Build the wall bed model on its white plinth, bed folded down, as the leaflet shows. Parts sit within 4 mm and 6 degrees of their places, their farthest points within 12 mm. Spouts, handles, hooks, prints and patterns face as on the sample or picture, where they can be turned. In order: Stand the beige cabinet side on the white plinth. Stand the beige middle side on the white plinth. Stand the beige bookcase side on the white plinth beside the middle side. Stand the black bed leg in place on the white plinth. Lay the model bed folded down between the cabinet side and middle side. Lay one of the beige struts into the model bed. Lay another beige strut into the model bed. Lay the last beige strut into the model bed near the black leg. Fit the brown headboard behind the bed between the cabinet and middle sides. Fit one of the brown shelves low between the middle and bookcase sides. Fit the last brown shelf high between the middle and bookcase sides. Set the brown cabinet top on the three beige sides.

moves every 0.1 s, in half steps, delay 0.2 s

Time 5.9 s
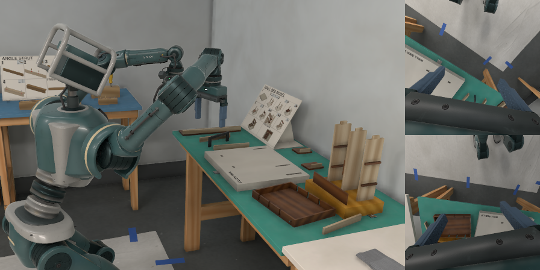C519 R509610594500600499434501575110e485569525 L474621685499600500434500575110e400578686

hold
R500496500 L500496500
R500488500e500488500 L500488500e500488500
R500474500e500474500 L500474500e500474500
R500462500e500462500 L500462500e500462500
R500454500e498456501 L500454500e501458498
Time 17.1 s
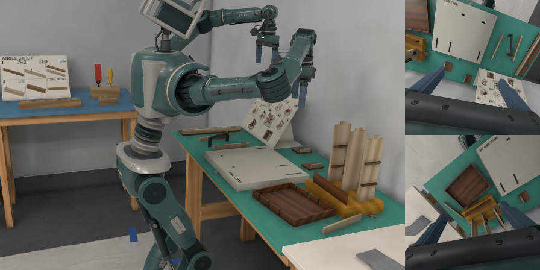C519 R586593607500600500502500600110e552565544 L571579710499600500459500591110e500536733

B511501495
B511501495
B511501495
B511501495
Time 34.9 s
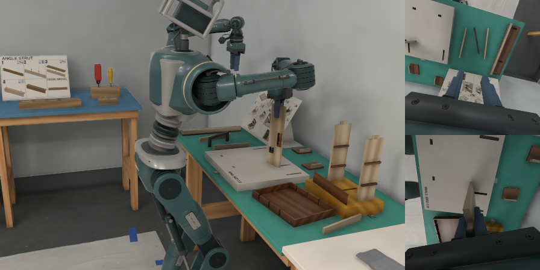C519 R583627677501600499576500565009e585568602 L541594762499600500465499593036e470553779

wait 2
R500492500
R501484504500498500500
R498476515500490500500
R494474529500480500500e495482525
R490474549500466500500
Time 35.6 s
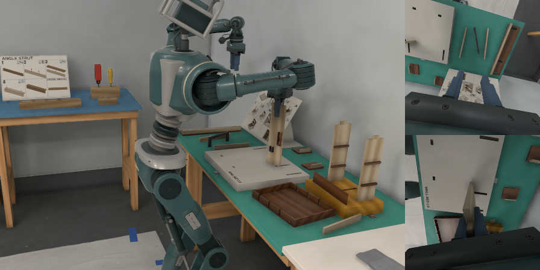C519 R583625678501600499575500566009e585567604 L541594762499600500465499593036e470553779

R488478564502454499500
R485488580502444499500
R486494590500438500500
R485496595500436500500
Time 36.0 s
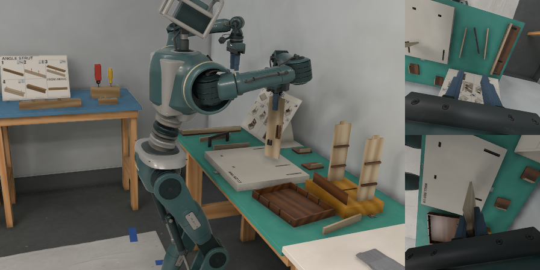C519 R581621687501600499558500581009e583565612 L541594762499600500465499593036e470553779

R485494595500436500500
R485496593502436499500
R484498591502436499500
R485504580500444500500
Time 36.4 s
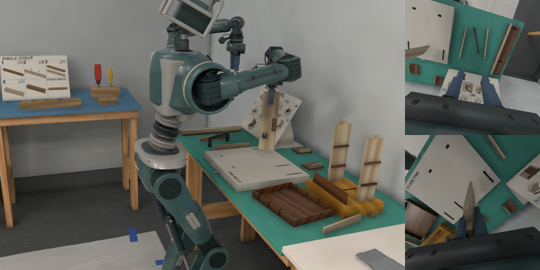C519 R579620706501600499516501599009e578567632 L541594762499600500465499593036e470553779

R489512566500454500500
R493518546501466498500
R497522530501478498500
R498520515
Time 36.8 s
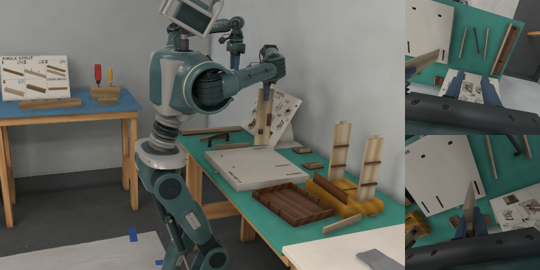C519 R576621723501600499475501597009e568570649 L541594762499600500465499593036e470553779

R499516504
R502508499500500500500
hold
hold
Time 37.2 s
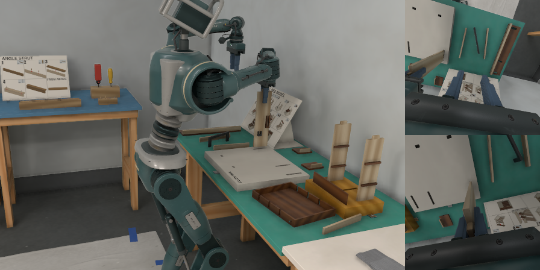C519 R575625728502600499466501594009e565572653 L541594762499600500465499593036e470553779

hold
R500502500
R500504500
R500506500
R500508500
